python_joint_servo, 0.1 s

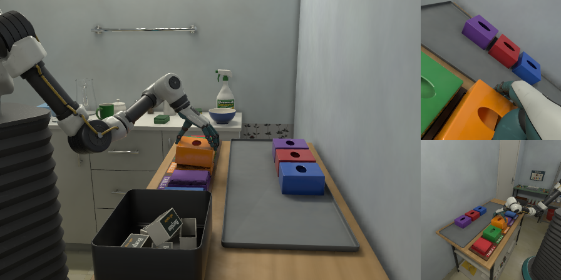R joints 22 17 92 -9 -94 55, 498 -407 99, -1 9 -100, 50 -86 -9, 96, tips 15 -20 119, 21 113 121, 5 112 123, -12 111 120, -28 102 104. Torso joints 399. Base. Camera -542 -1187 486, 79 55 -28, 57 -82 -1
arm.servo_j([0.376, 0.298, 1.606, -0.164, -1.634, 0.957])
arm.gripper.move(0.096)
arm.move_thumb(0.015, -0.020, 0.119)
arm.move_index(0.021, 0.113, 0.121)
arm.move_middle(0.005, 0.112, 0.123)
arm.move_ring(-0.012, 0.111, 0.120)
arm.move_little(-0.028, 0.102, 0.104)
torso.move(0.399)
base.move(0.000, 0.000, 0.000)

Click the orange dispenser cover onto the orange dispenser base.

arm.servo_j([0.372, 0.294, 1.593, -0.169, -1.618, 0.960])
arm.move_thumb(0.011, 0.001, 0.123)
arm.move_index(0.021, 0.091, 0.127)
arm.move_middle(0.005, 0.097, 0.126)
arm.move_ring(-0.011, 0.101, 0.122)
arm.move_little(-0.028, 0.103, 0.103)
